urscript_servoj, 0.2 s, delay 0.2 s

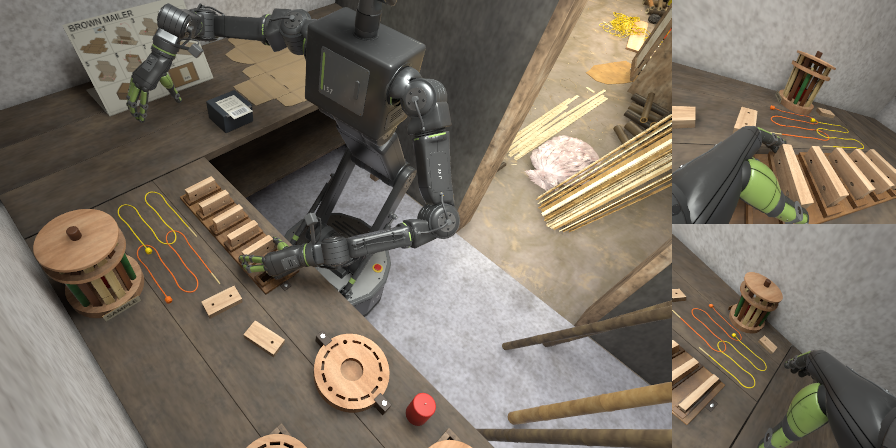R joints 61 68 -37 117 -113 89 -142, 468 -326 268, 0 0 -100, 100 0 0, 96, tips 15 -12 123, 21 106 124, 4 106 125, -13 107 122, -28 104 102. L joints 25 39 -40 93 86 -32 24, 505 83 46, -8 -85 -51, -100 9 0, 88, tips 15 5 125, 24 -100 126, 6 -96 125, -10 -43 56, -22 -42 51. Torso joints 456. Base. Camera 939 602 1001, -53 -35 -77, -64 76 9
servoj([1.0595, 1.1786, -0.6445, 2.0382, -1.9783, 1.5614, -2.4707]) # right
rq_move(0) # right
set_thumb([0.015, -0.012, 0.123]) # right
set_index([0.021, 0.106, 0.124]) # right
set_middle([0.004, 0.106, 0.125]) # right
set_ring([-0.013, 0.107, 0.122]) # right
set_little([-0.028, 0.104, 0.102]) # right
servoj([0.4294, 0.6833, -0.6978, 1.6178, 1.5005, -0.5538, 0.4252]) # left
rq_move(21) # left
set_thumb([0.015, 0.005, 0.125]) # left
set_index([0.024, -0.100, 0.126]) # left
set_middle([0.006, -0.096, 0.125]) # left
set_ring([-0.010, -0.043, 0.056]) # left
set_little([-0.022, -0.042, 0.051]) # left
set_torso([0.456])
set_base([0.000, 0.000, 0.0000])

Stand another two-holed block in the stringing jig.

servoj([0.4306, 0.6842, -0.6985, 1.6181, 1.4986, -0.5555, 0.4277]) # left
rq_move(0) # left
set_thumb([0.015, 0.010, 0.123]) # left
set_index([0.024, -0.101, 0.126]) # left
set_middle([0.007, -0.102, 0.125]) # left
set_base([0.000, 0.000, 0.0002])
